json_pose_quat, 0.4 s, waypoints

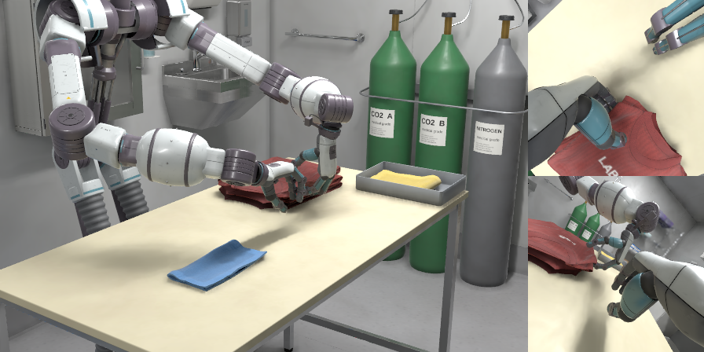R 774 -82 88, 8 46 -89, 16 87 47, 31, tips 21 32 153, 30 83 154, 6 84 155. L 694 100 90, -79 1 -62, -62 1 79, 54, tips 21 -20 154, 30 -95 155, 5 -94 155. Base. Camera 1875 -1728 764, -56 78 -29, 81 58 0
{"right": {"position": [0.774, -0.082, 0.088], "rotation": [0.022, 0.086, 0.967, 0.239], "gripper": 0.031, "thumb": [0.021, 0.032, 0.153], "index": [0.030, 0.083, 0.154], "middle": [0.006, 0.084, 0.155]}, "left": {"position": [0.694, 0.100, 0.090], "rotation": [0.310, 0.631, -0.640, -0.310], "gripper": 0.054, "thumb": [0.021, -0.020, 0.154], "index": [0.030, -0.095, 0.155], "middle": [0.005, -0.094, 0.155]}, "base": [0.000, 0.000, 0.000]}

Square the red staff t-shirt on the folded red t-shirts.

{"right": {"gripper": 0.030, "thumb": [0.021, 0.033, 0.153]}, "left": {"position": [0.697, 0.100, 0.085], "rotation": [0.310, 0.632, -0.640, -0.310], "gripper": 0.040, "thumb": [0.021, -0.027, 0.154], "index": [0.030, -0.087, 0.155], "middle": [0.005, -0.084, 0.155]}}
